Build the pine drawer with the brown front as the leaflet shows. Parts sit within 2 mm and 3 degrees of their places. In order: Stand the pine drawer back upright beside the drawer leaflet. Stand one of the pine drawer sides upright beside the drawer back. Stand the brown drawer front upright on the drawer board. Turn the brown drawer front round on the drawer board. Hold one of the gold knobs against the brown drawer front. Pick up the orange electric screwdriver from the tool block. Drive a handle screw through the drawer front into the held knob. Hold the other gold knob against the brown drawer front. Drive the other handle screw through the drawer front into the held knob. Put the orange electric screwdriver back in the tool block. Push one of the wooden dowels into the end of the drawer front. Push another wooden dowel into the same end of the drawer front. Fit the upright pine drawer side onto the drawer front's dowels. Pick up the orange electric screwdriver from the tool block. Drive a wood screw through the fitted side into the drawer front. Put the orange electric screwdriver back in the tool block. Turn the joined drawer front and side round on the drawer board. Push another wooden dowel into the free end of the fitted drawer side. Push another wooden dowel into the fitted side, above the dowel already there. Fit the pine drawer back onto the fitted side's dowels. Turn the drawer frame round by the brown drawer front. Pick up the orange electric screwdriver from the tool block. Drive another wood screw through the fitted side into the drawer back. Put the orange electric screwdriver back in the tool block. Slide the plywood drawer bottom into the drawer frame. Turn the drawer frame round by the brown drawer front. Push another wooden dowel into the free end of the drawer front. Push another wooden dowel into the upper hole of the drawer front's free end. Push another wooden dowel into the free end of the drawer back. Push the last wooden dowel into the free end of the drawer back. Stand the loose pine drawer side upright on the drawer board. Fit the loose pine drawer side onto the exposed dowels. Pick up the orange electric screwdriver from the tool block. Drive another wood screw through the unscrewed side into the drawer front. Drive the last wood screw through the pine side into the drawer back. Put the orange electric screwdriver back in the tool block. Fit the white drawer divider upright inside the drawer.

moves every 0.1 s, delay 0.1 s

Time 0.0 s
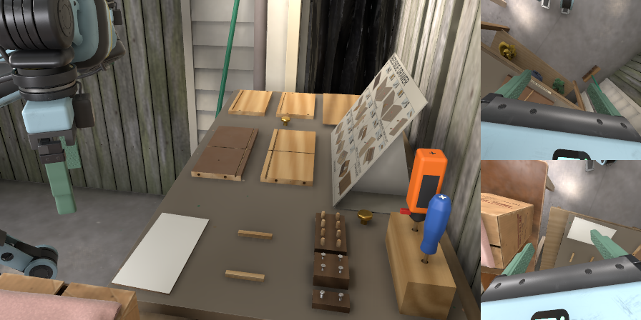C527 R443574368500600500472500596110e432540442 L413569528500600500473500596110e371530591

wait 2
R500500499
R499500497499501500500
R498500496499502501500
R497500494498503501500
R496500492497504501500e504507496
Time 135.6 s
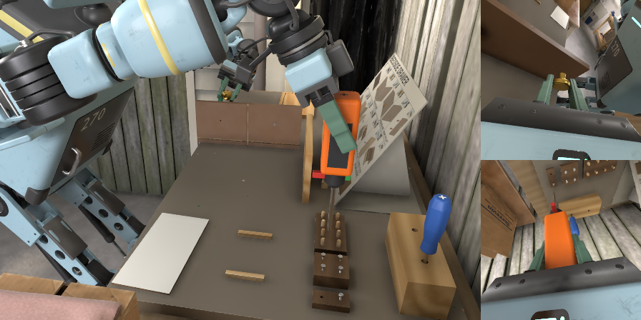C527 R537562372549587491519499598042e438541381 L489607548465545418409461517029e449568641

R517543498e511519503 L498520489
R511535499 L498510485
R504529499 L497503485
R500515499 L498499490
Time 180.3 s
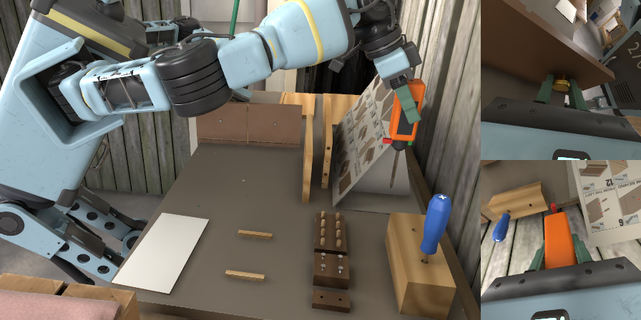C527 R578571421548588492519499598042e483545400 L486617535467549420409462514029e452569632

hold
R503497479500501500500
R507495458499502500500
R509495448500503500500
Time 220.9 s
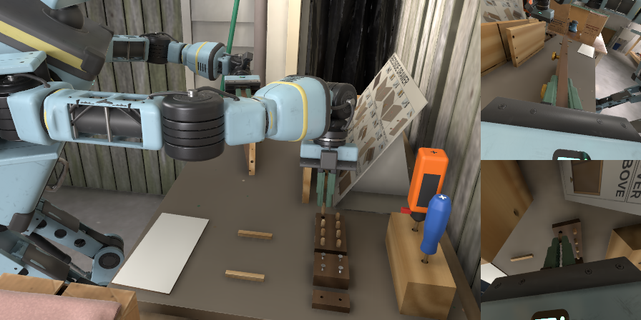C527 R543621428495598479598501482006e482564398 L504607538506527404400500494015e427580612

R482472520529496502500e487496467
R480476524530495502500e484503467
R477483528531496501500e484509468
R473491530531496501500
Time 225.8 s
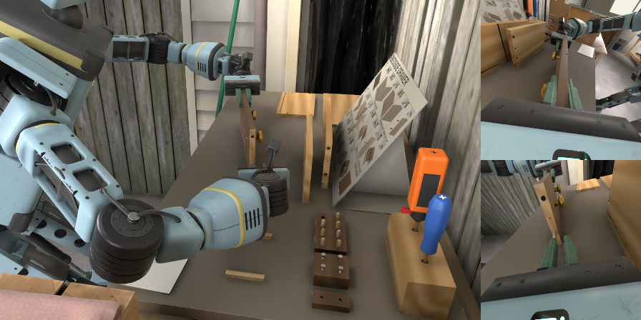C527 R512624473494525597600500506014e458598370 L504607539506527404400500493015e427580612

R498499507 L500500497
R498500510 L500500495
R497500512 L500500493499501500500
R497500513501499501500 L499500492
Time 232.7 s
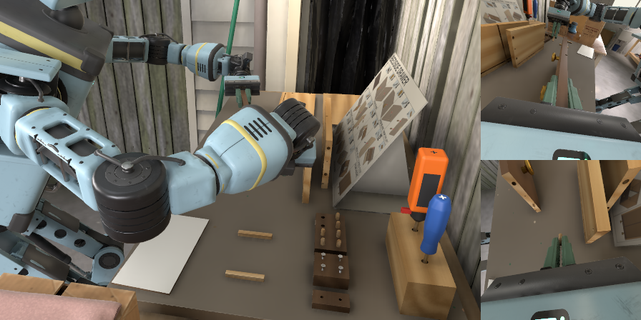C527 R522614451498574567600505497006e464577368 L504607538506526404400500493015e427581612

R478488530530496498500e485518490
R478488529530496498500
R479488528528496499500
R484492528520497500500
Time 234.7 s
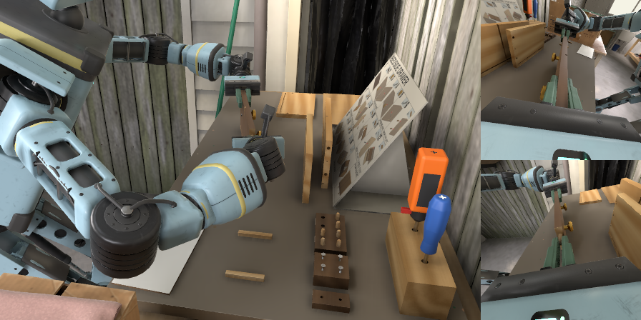C527 R508607477494525597600500506006e459594368 L504607539506526404400500494015e427581612

hold
hold
R499501503
hold
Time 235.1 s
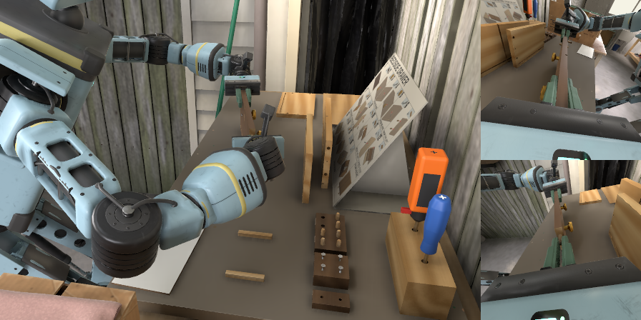C527 R508607477495525597600500505006e459594369 L504607539506526404400500494015e427581612

R499501502500500500510
R499501502500500500508
hold
hold
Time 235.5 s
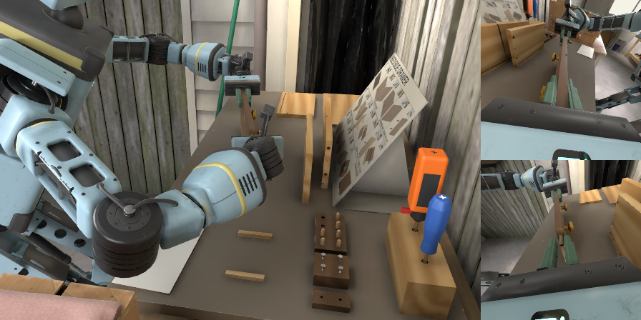C527 R508607478495525597600500506014e459594369 L504607539506526404400500494015e427581612

R501500498
R501500494
R501500489
R501500487
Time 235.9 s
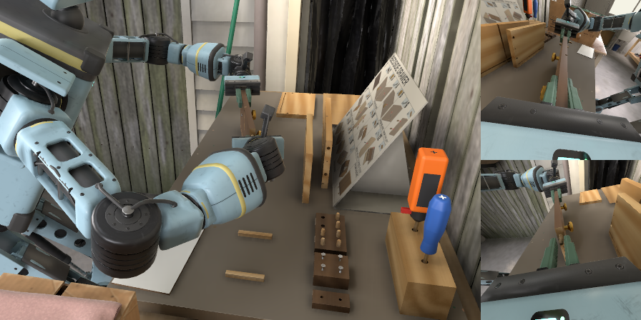C527 R508607477494525597600500506014e459594369 L504606539506526404400500493015e427581612

R501500488500499500500
R501500493
hold
R505500501
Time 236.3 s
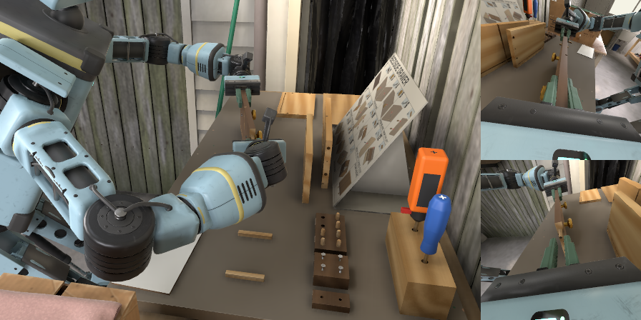C527 R509607473494525597600500506014e457593367 L504606539506526404400500493015e427581612

R510500502
R508500503
R503500504
R499500506e503498502 L500501499
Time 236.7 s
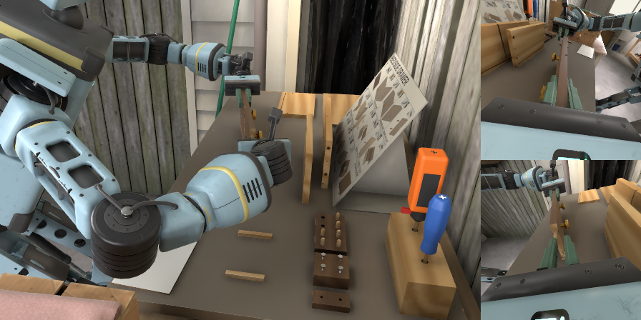C527 R511607474493525597600500507014e459594369 L504606538506526404400500493015e427581612

R499500508e503498502 L500501498
R499500508501500500500e502500503 L500501496500500500500
R498500510 L500500494500501500500
R497500512 L500500492
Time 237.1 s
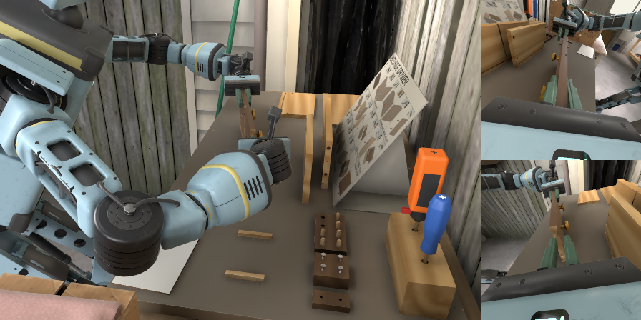C527 R511607475494524597600500506014e459593369 L504606539507526404400500493015e427581612

R496501514 L499500490
R496501515501500501500 L499500488
R496501517 L499500486499501500500
R495502518 L499500484499502500500
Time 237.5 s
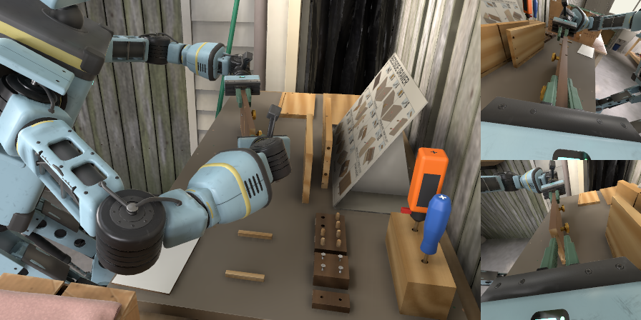C527 R511606477494524597600501506014e460594370 L504606539506526404400501494015e427581612

R494502520501499500500 L498500482
R493502522 L498500479
R493502523 L498500477
hold
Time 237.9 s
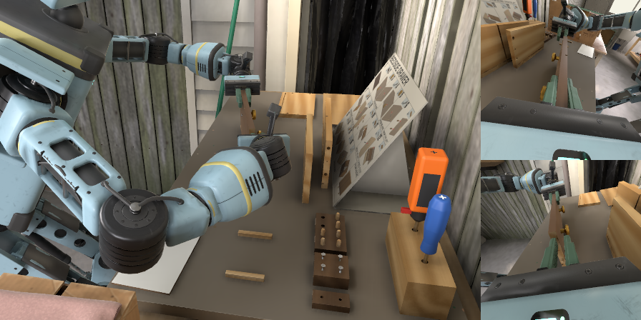C527 R511606479494524597600501506014e461594371 L504606539506526404400501494015e427581612

hold
hold
R496505509500500500532 L499500488499501501500
R499505496499500500500 L501501498500500501500
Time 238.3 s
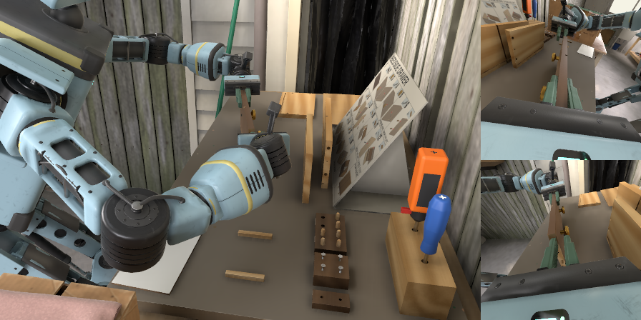C527 R511605480494524597600500506014e461594372 L504606538506527404400501494015e427581612

R501503478 L501501500500499501500
R502497461 L502501501
R504489449
R505485449498501500500
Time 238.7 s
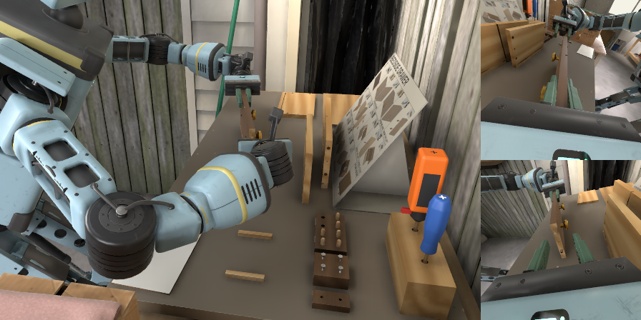C527 R512605468494524597600500506046e457593367 L504606538506526404400500494015e428581612

R510477463491501501500e494474485
R515470482483502502500
R521471508478503502500
R525479529475504501500
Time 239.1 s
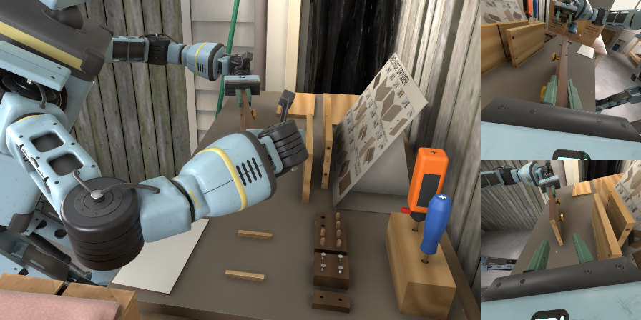C527 R516594455496540592600503503046e455583361 L504606538507526404400500493015e427581612

R527490542475504501500
R528499545477505501500
R528503545479505501500
R528504545479505500500
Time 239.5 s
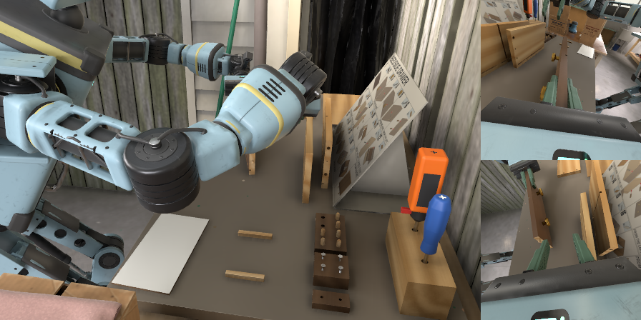C527 R528591472499569573600506496046e472573379 L504606538507526404400500493015e427581612

R528505545477505500500
R527507543476506500500e520469577
R523507536477506500500e510471574
R518508527479505499500
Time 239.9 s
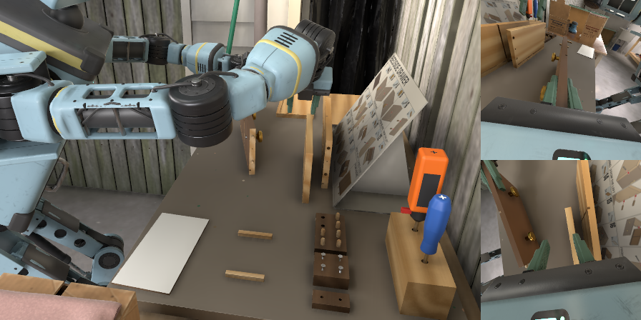C527 R540593490502589546599504487046e484561409 L504606538507526404400500493015e427581612

R515508521481505499500
R510505514488503500500
R503503506495501500500
hold
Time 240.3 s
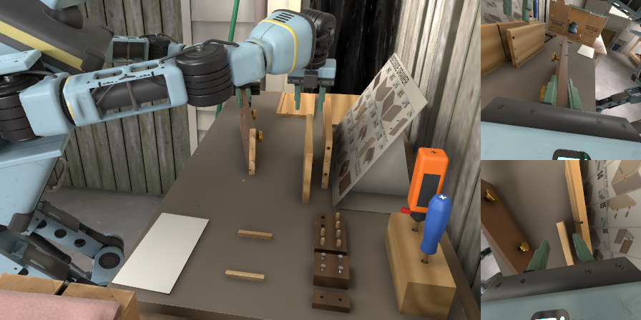C527 R545595498504597524598500481046e484554435 L504606538507526404400500493015e427581612

hold
hold
hold
hold
R500501500
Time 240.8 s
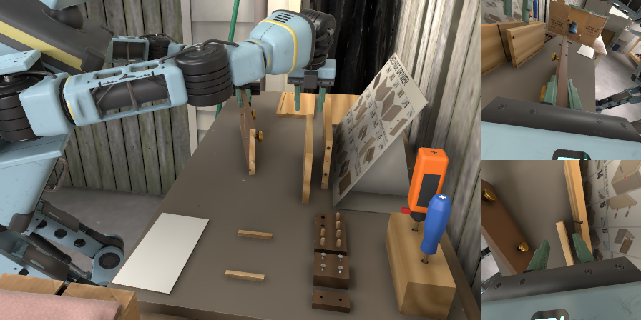C527 R545595497505597524598500481046e484554436 L504606538506526404400500493015e427581612

hold
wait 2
R503512500500499500486
R505525499
R504533500501499500500
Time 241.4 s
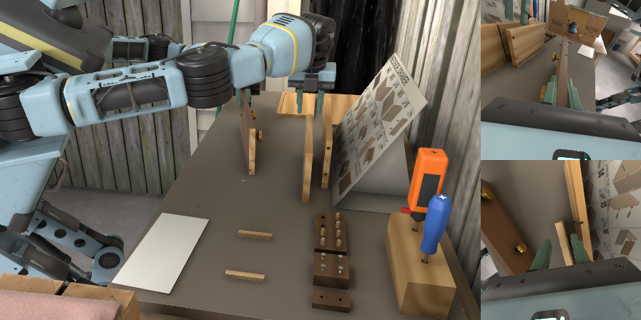C527 R546599497504597524598500482032e484555436 L504606538507526404400500493015e427581612

R501535500
R500536500
R500534500
R500527500
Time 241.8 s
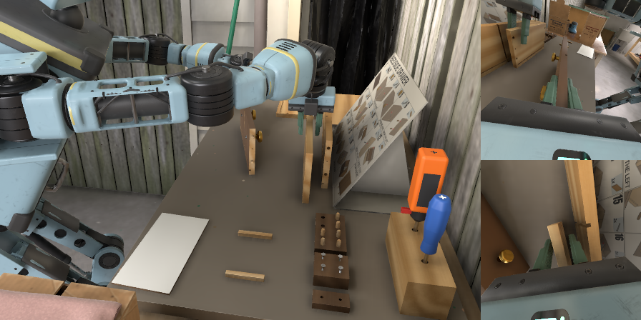C527 R546614497504597525598500482032e485563434 L504606538506526404400500493015e427581612

R500518500
R500508500e501500501
hold
hold
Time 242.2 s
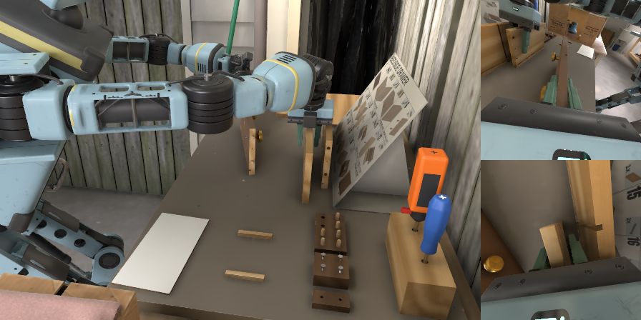C527 R546620497504597525598500482032e485567434 L504606538506526404400500493015e427581612

R500501500
R500501500500500500468
hold
hold
hold
